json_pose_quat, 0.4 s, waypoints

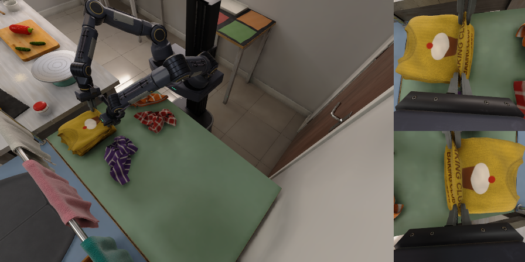R 625 -128 874, 26 21 -94, 96 0 27, 7. L 626 20 875, 25 -38 -89, -96 0 -27, 6. Base. Camera 774 685 1747, -43 -29 -86, -65 75 7
{"right": {"position": [0.625, -0.128, 0.874], "rotation": [0.021, 0.687, 0.706, 0.169], "gripper": 0.007}, "left": {"position": [0.626, 0.020, 0.875], "rotation": [0.041, 0.668, -0.708, 0.227], "gripper": 0.006}, "base": [0.000, 0.000, 0.000]}

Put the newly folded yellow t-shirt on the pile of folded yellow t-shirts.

{"right": {"position": [0.592, -0.128, 0.880], "rotation": [-0.020, 0.696, 0.706, 0.127], "gripper": 0.039}, "left": {"position": [0.593, 0.020, 0.880], "rotation": [0.080, 0.680, -0.704, 0.187], "gripper": 0.038}, "base": [0.000, -0.001, 0.000]}
